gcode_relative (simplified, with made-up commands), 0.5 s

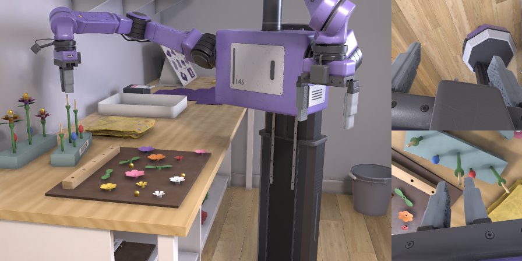R 500 -473 222, 0 0 -100, -27 -96 0, 22. L 455 401 254, 0 0 -100, 0 -100 0, 94. Base. Camera 1353 845 484, -72 -64 -26, -67 74 0

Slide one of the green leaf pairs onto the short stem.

T1 G91 G1 X-22.9 Y87.6 Z-28.2 A-0.2 B-0.3 C-6.5 S30.7
